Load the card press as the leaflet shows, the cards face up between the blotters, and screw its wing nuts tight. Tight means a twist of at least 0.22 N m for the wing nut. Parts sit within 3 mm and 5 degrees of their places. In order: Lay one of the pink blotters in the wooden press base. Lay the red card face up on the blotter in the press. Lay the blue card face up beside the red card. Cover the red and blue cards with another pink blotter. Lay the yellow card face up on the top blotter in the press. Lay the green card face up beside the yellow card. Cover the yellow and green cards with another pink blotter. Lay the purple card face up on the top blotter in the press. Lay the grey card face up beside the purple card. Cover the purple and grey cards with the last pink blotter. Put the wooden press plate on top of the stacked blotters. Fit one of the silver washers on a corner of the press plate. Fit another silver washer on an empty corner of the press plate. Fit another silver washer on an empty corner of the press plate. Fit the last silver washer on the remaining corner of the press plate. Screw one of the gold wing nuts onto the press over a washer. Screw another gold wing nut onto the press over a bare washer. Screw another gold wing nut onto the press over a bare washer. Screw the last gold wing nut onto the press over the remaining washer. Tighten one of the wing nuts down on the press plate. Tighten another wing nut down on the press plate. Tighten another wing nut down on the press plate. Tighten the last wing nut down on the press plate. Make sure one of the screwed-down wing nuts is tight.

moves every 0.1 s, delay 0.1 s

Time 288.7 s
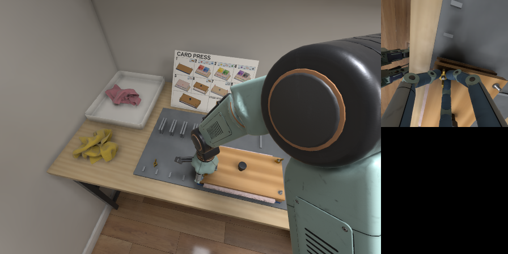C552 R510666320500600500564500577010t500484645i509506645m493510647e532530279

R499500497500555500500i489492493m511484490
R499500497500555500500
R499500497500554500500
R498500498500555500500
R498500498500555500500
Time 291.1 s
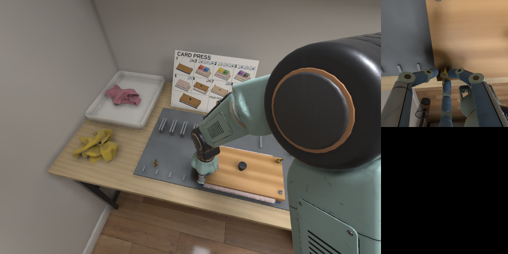C552 R510662319500600500569500428030t500475646i518511646m483515646e533528277

R499490500500457500500i503502500m489499499
R500495500500446500500t500501500i500500501m499498500
R500498500499442500500m503498501
R500500500499443500500m505498501
R500501500500443501500
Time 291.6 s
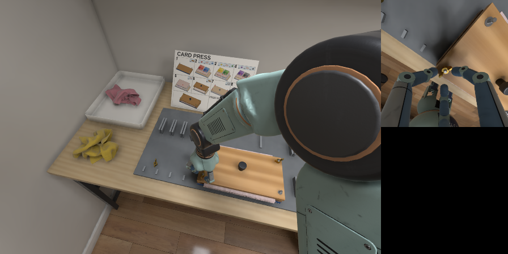C552 R509660320501600500599500515034t500476646i522512647m477513646e534526276

R500500500500442501500
R500500500500442500500
R500500500500443500500
R500500500499442500500
R500500500499442500500
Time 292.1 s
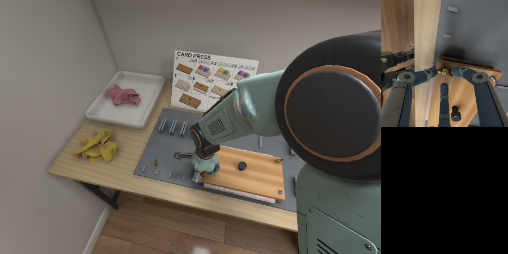C552 R509660320500600500543500590033t500476646i521512647m479512646e534526275

R500500500500442500500
R500500500500442500500
R500500500500443500500
R500500500500443500500
R500500500499442500500
